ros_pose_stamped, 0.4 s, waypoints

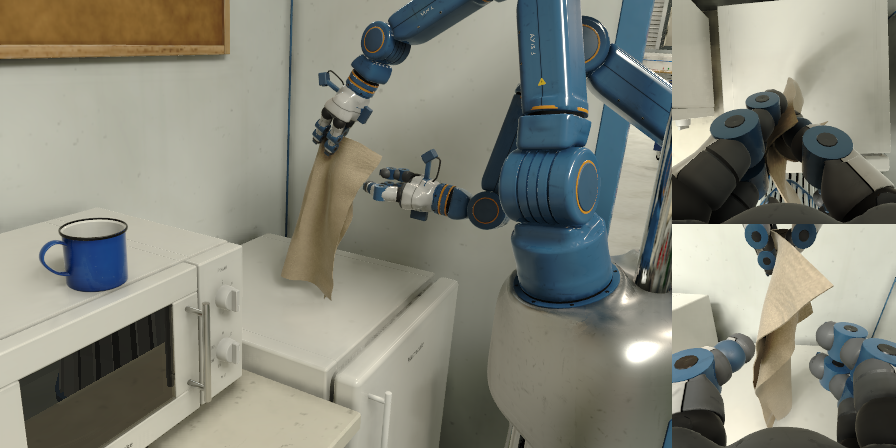R 373 306 1136, 71 71 5, 71 -71 0, 45, tips 0 -34 116, 15 33 117, -15 33 117. L 452 395 1212, 33 37 -87, 71 -71 -3, 0, tips 0 6 117, 19 -7 119, -17 -10 120. Camera -715 722 1426, 91 -27 -31, -27 -96 5
right_pose: {position: {x: 0.3733, y: 0.3061, z: 1.1357}, orientation: {x: -0.635, y: -0.262, z: -0.671, w: 0.278}}
right_gripper: {position: 0.0447}
right_thumb: {thumb_x: 0.0000, thumb_y: -0.0344, thumb_z: 0.1159}
right_index: {index_x: 0.0150, index_y: 0.0333, index_z: 0.1172}
right_middle: {middle_x: -0.0150, middle_y: 0.0326, middle_z: 0.1171}
left_pose: {position: {x: 0.4519, y: 0.3953, z: 1.2119}, orientation: {x: -0.895, y: -0.366, z: -0.228, w: 0.111}}
left_gripper: {position: 0.0000}
left_thumb: {thumb_x: 0.0000, thumb_y: 0.0056, thumb_z: 0.1166}
left_index: {index_x: 0.0191, index_y: -0.0067, index_z: 0.1189}
left_middle: {middle_x: -0.0169, middle_y: -0.0096, middle_z: 0.1203}

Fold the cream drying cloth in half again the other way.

right_pose: {position: {x: 0.3692, y: 0.2987, z: 1.1307}, orientation: {x: -0.635, y: -0.262, z: -0.671, w: 0.278}}
right_gripper: {position: 0.0439}
right_index: {index_x: 0.0150, index_y: 0.0334, index_z: 0.1172}
right_middle: {middle_x: -0.0150, middle_y: 0.0326, middle_z: 0.1170}
left_pose: {position: {x: 0.4504, y: 0.3928, z: 1.2170}, orientation: {x: -0.856, y: -0.346, z: -0.347, w: 0.162}}
left_thumb: {thumb_x: 0.0000, thumb_y: -0.0109, thumb_z: 0.1039}
left_index: {index_x: 0.0150, index_y: 0.0063, index_z: 0.1112}
left_middle: {middle_x: -0.0151, middle_y: 0.0066, middle_z: 0.1108}
